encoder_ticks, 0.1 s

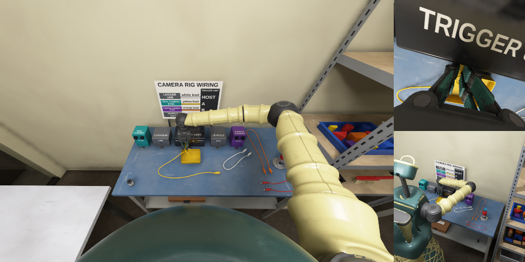R joints 86 19 74 96 -96 -73 79, 695 80 56, -1 0 -100, -1 -100 0, 11. Torso joints 731. Base. Camera 131 0 781, 70 0 -72, 0 -100 0
3023,2269,2889,3144,959,1214,2947,11,731,0,0,2048

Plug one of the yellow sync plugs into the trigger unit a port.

3023,2269,2889,3144,959,1214,2946,36,731,0,0,2048
